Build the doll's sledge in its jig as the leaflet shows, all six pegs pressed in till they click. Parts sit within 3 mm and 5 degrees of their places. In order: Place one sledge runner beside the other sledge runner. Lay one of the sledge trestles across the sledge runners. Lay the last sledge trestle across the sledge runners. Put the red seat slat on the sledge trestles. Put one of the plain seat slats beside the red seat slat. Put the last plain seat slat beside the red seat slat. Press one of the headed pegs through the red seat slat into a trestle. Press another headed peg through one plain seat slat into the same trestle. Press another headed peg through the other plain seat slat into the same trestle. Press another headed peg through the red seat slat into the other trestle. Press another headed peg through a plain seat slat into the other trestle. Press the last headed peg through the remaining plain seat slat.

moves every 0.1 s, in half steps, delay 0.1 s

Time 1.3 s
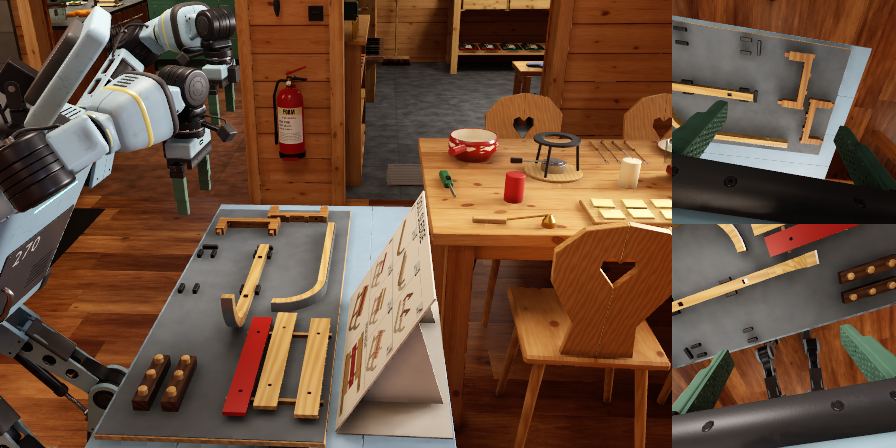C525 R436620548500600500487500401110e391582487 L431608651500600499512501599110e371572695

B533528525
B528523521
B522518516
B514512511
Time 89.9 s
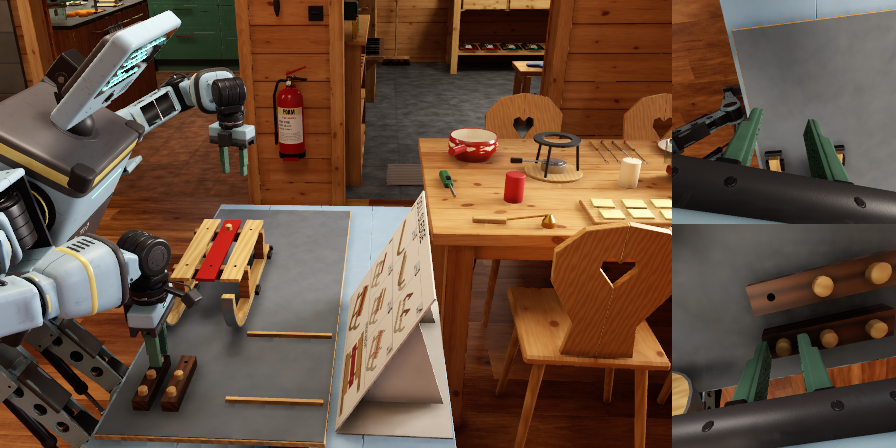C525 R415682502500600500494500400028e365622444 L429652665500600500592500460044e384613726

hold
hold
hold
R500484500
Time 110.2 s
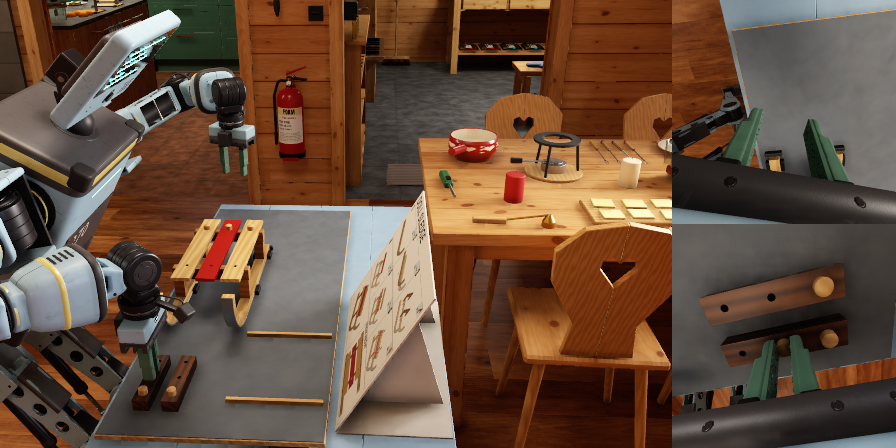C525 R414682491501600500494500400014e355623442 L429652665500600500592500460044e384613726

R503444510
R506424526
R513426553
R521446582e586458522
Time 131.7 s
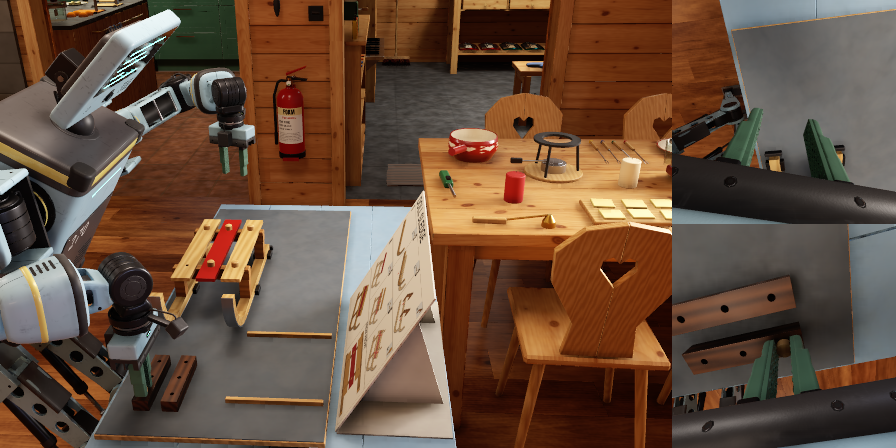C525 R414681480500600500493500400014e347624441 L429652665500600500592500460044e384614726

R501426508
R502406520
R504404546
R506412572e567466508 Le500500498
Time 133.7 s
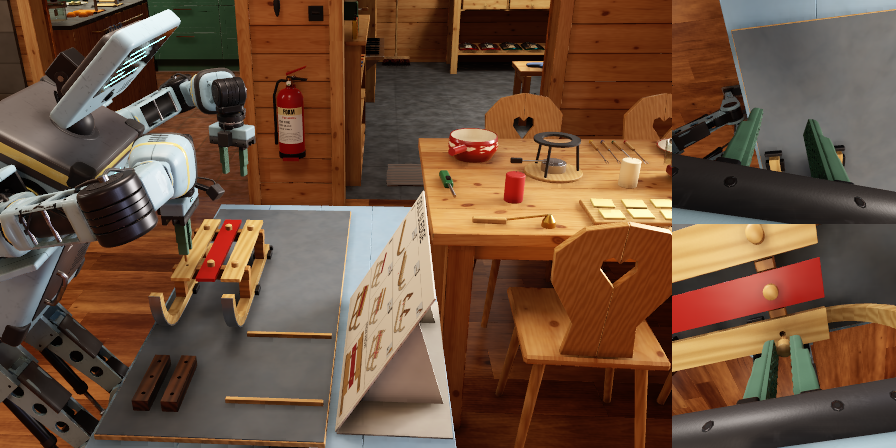C525 R418658562500600501493501400014e414600485 L429652665500600500592500460044e384614726

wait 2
R500500500
R500504500
R498508502
R498510502
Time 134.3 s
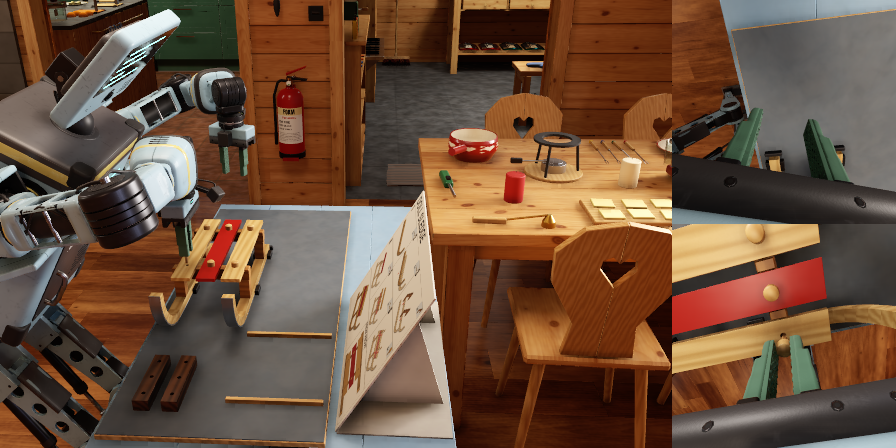C525 R418659562500600501493501400014e414600485 L429652665500600500592500460044e384614726

R500512500
R500512500
R500512500
R500512500
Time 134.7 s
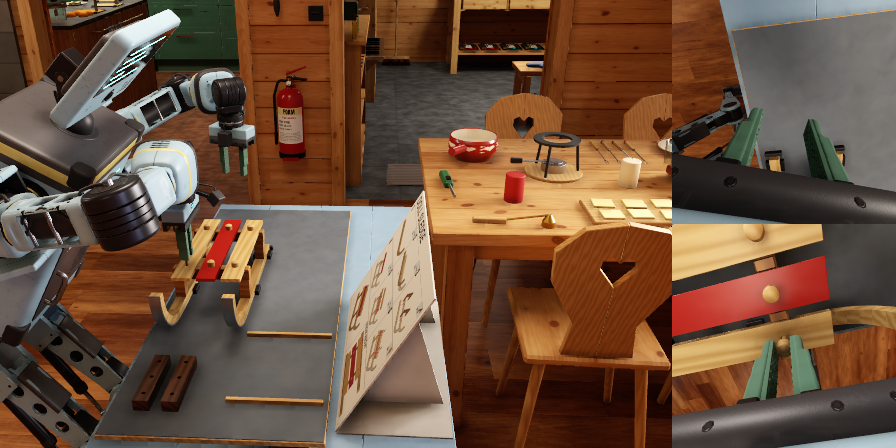C525 R418661563500600501493501400014e415601485 L429652665500600500592500460044e384614726

R500510500
R500508500
hold
hold
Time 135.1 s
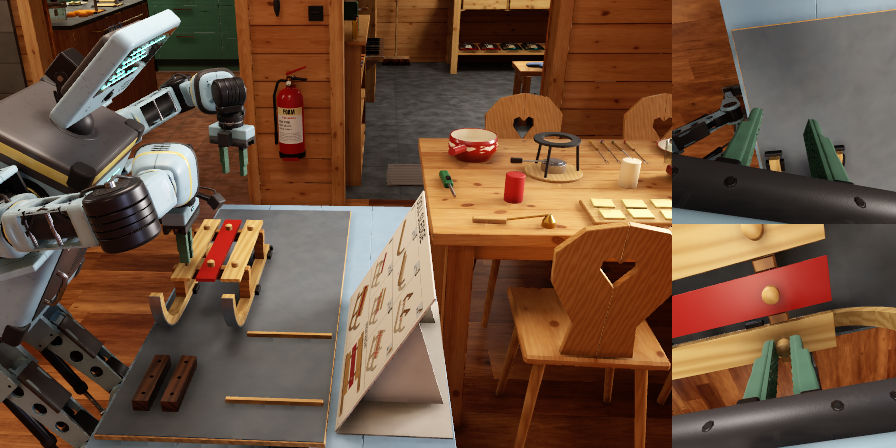C525 R418662563500600501493501400014e415602486 L429652665500600500592500460044e384614726

hold
R500510500
R500520500
R500524500
R500526500
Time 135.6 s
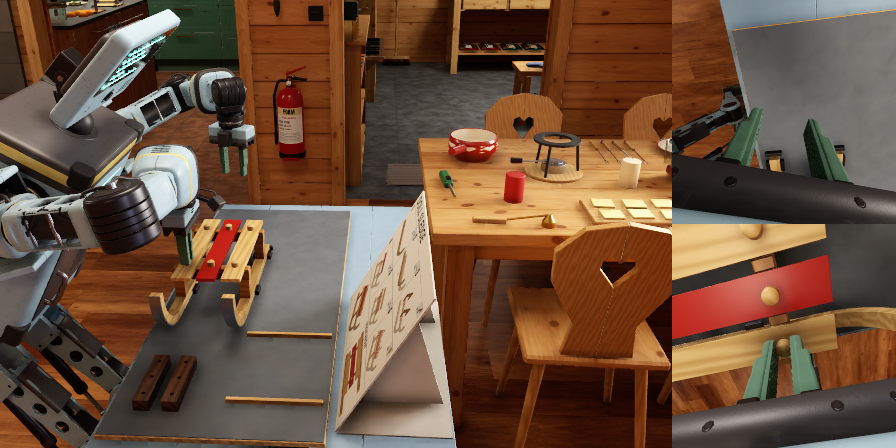C525 R418664563500600501493501400014e415603486 L429652665500600500592500460044e384614726

R500520500
hold
R500512500
hold
R502500500
hold
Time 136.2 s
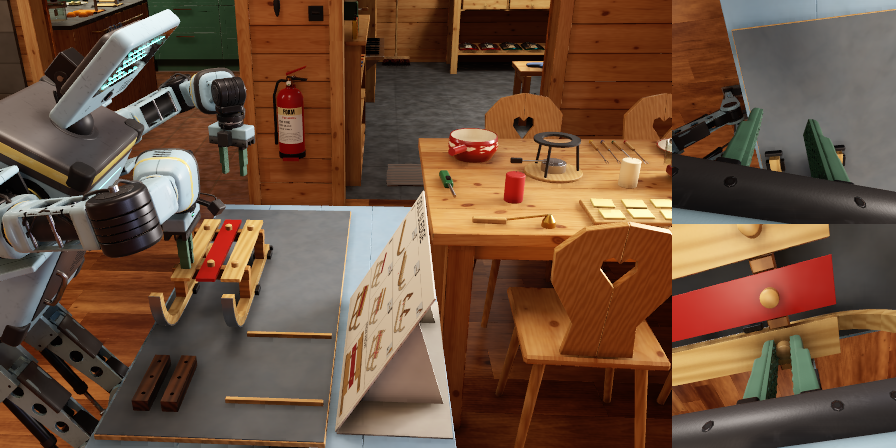C525 R418666563500600501493501400014e416604486 L429652665500600500592500460044e384614726

hold
hold
R500500500500500500531
hold
R500500500
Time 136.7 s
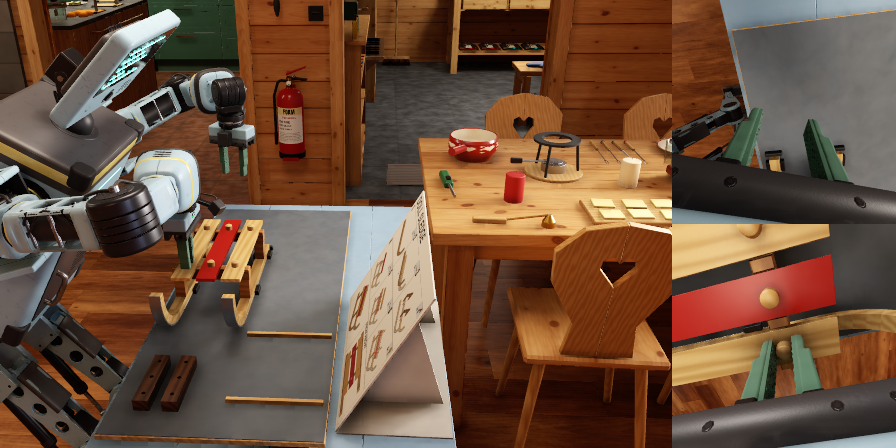C525 R418666563500600501493501400031e416604486 L429652665500600500592500460044e384614726

hold
hold
R500490500
R500474496
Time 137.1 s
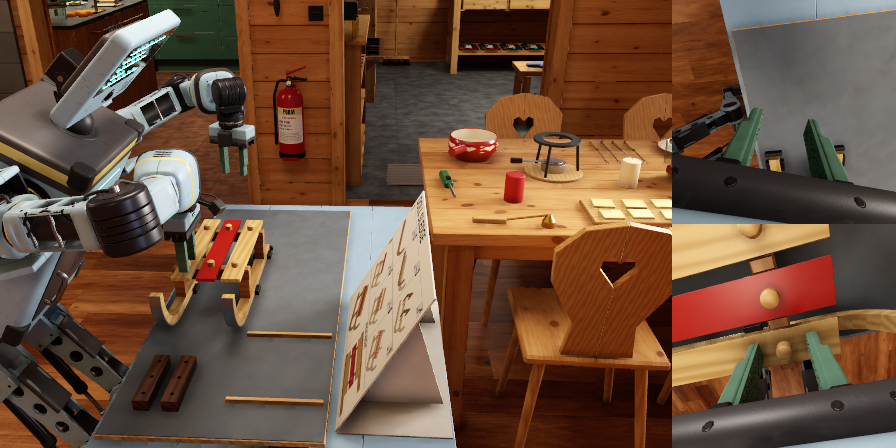C525 R418666563500600501493501400045e416604486 L429652665500600500592500460044e384614726

R498458476
R496448452
R496446428
R494452414e435488425
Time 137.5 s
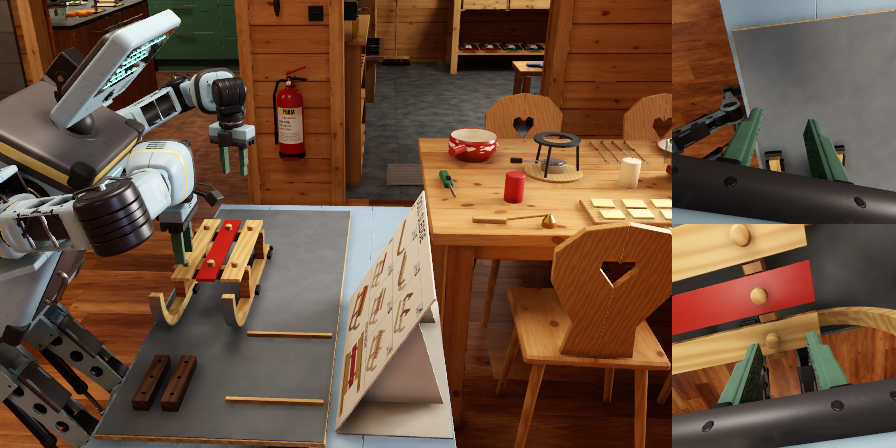C525 R418656556500600501493501400045e409601476 L429652665500600500592500460044e384614726

R492458414
R493462420
R496468430498500500500
R497472440
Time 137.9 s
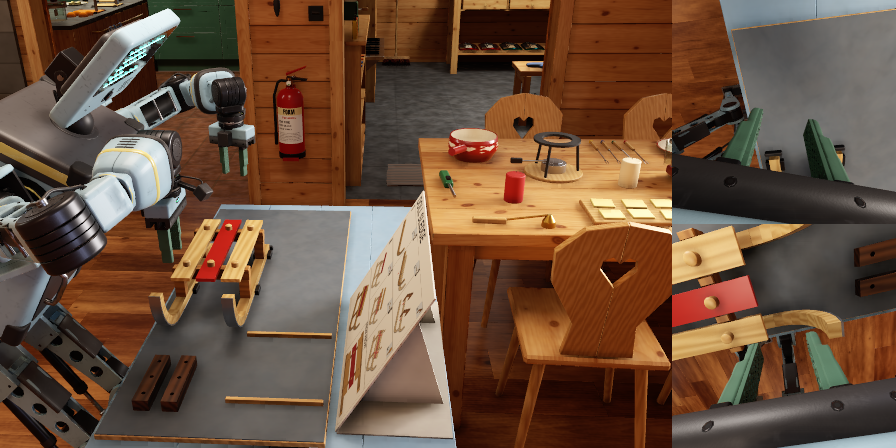C525 R416647538500600501493501400045e395601462 L429652665500600500592500460044e384614726

R498478452
R499482462
R498490476
hold
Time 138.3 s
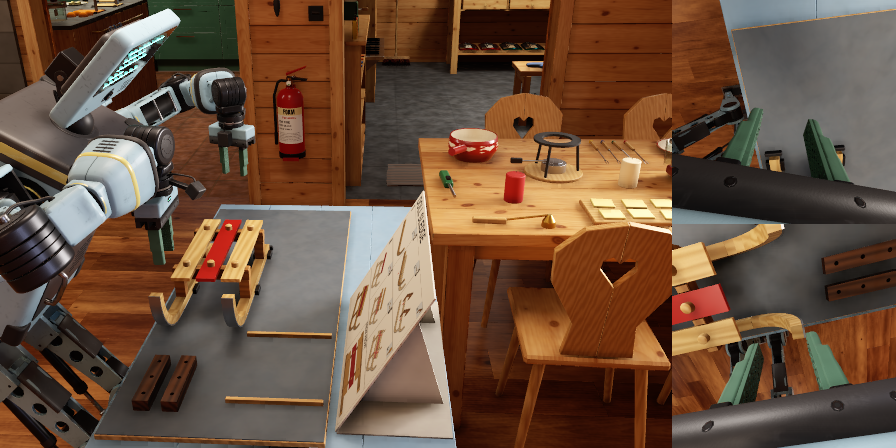C525 R416642528501600501493501400045e388602457 L429652665500600500592500460044e384614726

hold
hold
hold
hold
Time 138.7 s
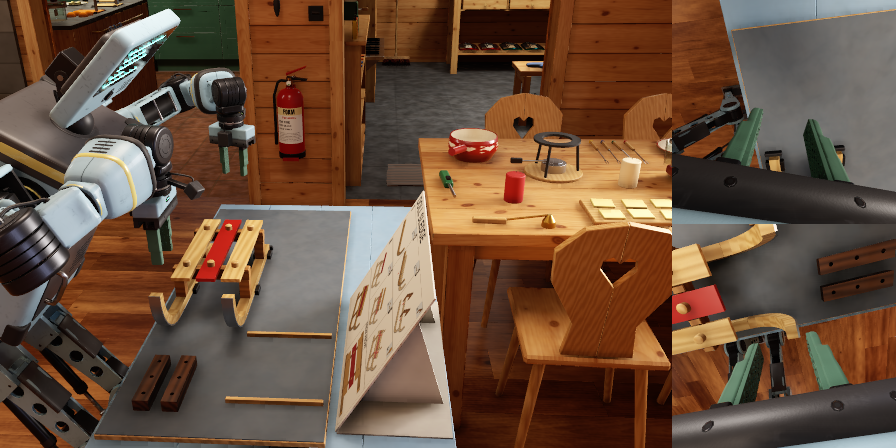C525 R416642527500600500493500400045e388602457 L429652665500600500592500460044e384614726

hold
hold
hold
hold
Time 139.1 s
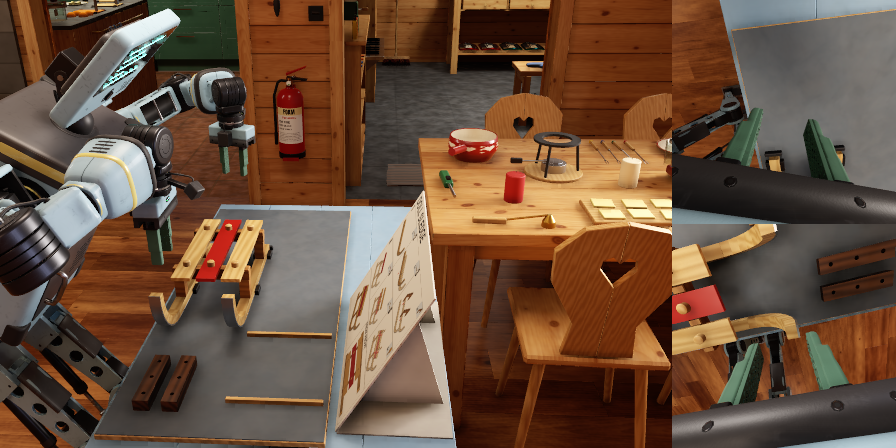C525 R416642527500600500493500400045e388602457 L429652665500600500592500460044e384614726

hold
hold
hold
hold
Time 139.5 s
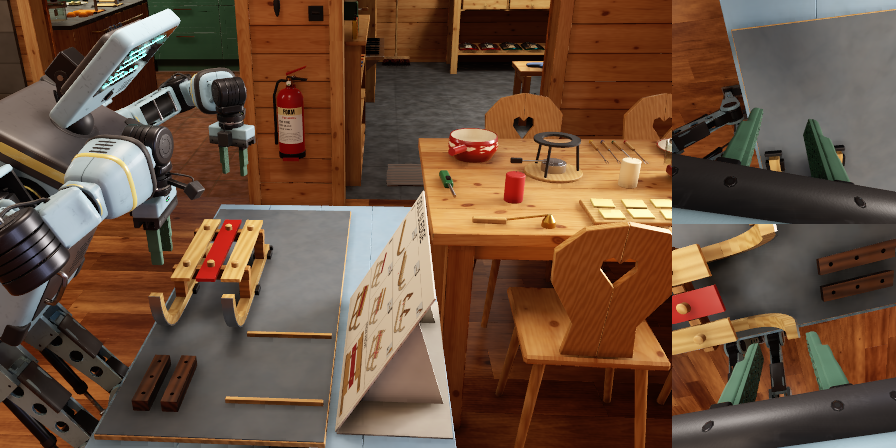C525 R416642527500600500493500400045e388602457 L429652665500600500592500460044e384614726

done
